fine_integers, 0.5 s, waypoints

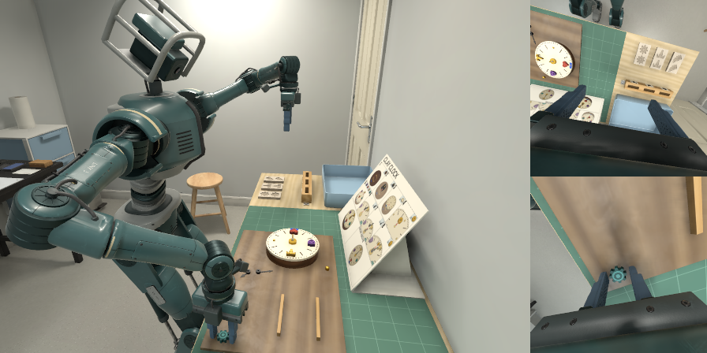R 323 -425 823, 0 0 -100, 99 -16 0, 37. L 419 225 1158, 0 0 -100, 0 100 0, 110. Base. Camera 490 -903 1420, -13 91 -39, 99 14 -1
32252,-42548,82348,-23922,-20318,-14,3689,41931,22530,115809,11,-31368,66,11000,0,0,0

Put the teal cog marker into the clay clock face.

32288,-42421,83341,-23833,-20418,-12,1789,41958,22533,115827,12,-31368,66,11000,-9,-9,-1
